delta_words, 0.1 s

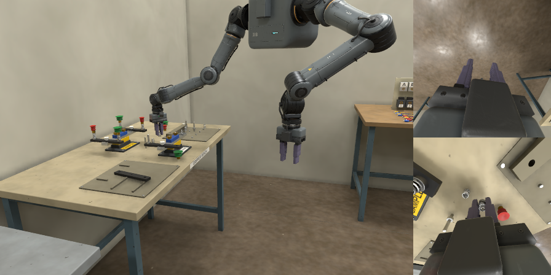R -303 490 1817, 0 100 -1, 83 0 55, 17. L 301 407 1090, 0 100 0, -77 0 64, 41. Base. Camera 544, -1 28 96, 100 3 0

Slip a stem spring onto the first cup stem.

R left 2 up 24 near 48 tipaway 0 close 10 L near 1 B500500500
